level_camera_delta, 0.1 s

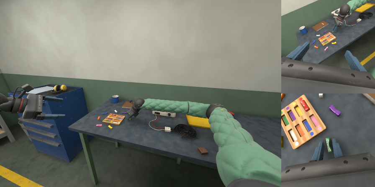R -101 493 723, -45 83 33, 59 0 80, 26. L -423 243 441, 58 46 68, 55 40 -73, 110. Camera 1366, 0 34 94, 100 0 0

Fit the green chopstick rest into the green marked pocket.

R500500500500500500481 L500500500500500500500
